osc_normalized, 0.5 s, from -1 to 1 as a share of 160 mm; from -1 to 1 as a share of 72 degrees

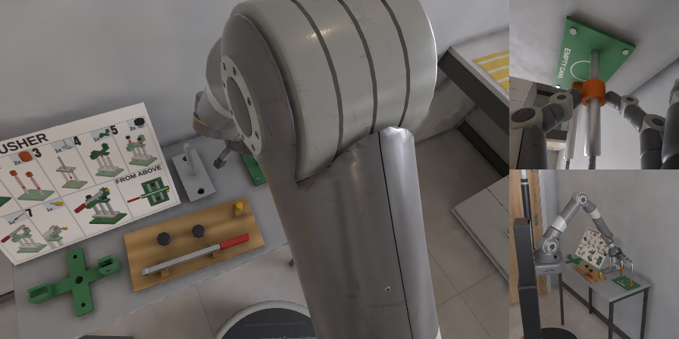R 629 93 121, 34 -37 -86, 74 68 0, 29, tips 0 -28 176, 30 111 168, 0 24 178, -30 113 167. Base. Camera 169 170 804, 49 -8 -87, -4 -100 7

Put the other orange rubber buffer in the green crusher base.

[0.006, 0.003, -0.443, -0.012, -0.014, -0.004, 0.82, 0.000, 0.000, 0.000, 0.000, 0.000, 0.000, 0.000, 0.000, 0.000, 0.000, 0.000, 0.000, 0.000, 0.000, 0.000]
